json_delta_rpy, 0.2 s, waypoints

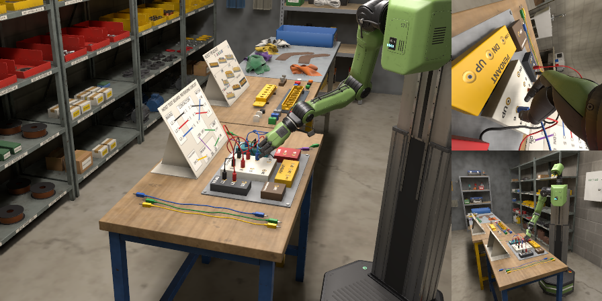R 419 -321 869, 33 -55 -77, 85 52 0, 12, tips 15 27 124, 16 66 125, 6 44 74, -10 40 66. Base. Camera 1469 1202 1676, -46 -79 -40, -87 50 1

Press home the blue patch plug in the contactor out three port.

{"arm": {"position": {"x": 0.8, "y": -0.7, "z": -0.1}, "thumb": {"thumb_x": 0.0, "thumb_y": -0.4, "thumb_z": 0.0}, "index": {"index_x": -0.2, "index_y": 0.3, "index_z": 0.0}, "middle": {"middle_x": -0.1, "middle_y": -0.1, "middle_z": 0.5}, "ring": {"ring_x": 0.0, "ring_y": 0.0, "ring_z": 0.5}}}
